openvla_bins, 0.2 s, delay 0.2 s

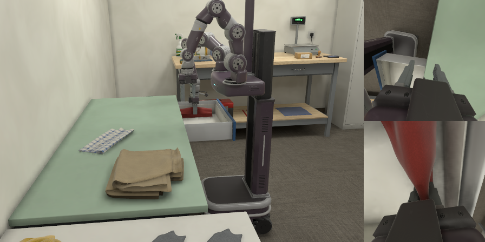R 97 -68 2400, 2 94 33, -10 -32 94, 25. L 34 -138 1765, 3 95 32, -100 5 -5, 51. Base. Camera 759, -2 -95 -32

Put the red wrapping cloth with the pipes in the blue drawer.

128 128 128 128 128 128 46 128 128 128 128 128 128 137 128 128 128
